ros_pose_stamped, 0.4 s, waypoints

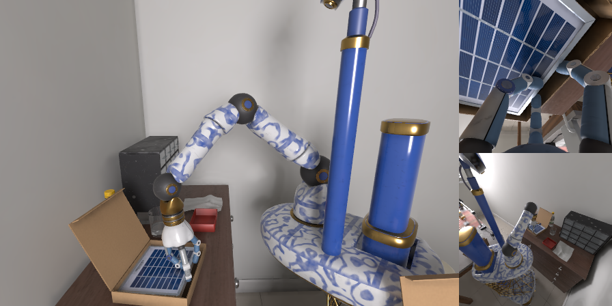R 249 431 29, -12 -8 -99, -80 -58 14, 42, tips 0 4 137, 35 21 147, -36 22 147. Camera -245 762 512, 67 -71 -23, -73 -69 0
pose: {position: {x: 0.2490, y: 0.4315, z: 0.0292}, orientation: {x: 0.889, y: -0.452, z: -0.034, w: 0.063}}
gripper: {position: 0.0420}
thumb: {thumb_x: 0.0000, thumb_y: 0.0043, thumb_z: 0.1374}
index: {index_x: 0.0354, index_y: 0.0207, index_z: 0.1468}
middle: {middle_x: -0.0355, middle_y: 0.0219, middle_z: 0.1470}

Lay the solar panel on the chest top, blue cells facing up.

pose: {position: {x: 0.2493, y: 0.4316, z: 0.0523}, orientation: {x: 0.887, y: -0.451, z: -0.046, w: 0.085}}
gripper: {position: 0.0266}
thumb: {thumb_x: 0.0000, thumb_y: 0.0181, thumb_z: 0.1259}
index: {index_x: 0.0275, index_y: 0.0043, index_z: 0.1430}
middle: {middle_x: -0.0290, middle_y: 0.0097, middle_z: 0.1445}
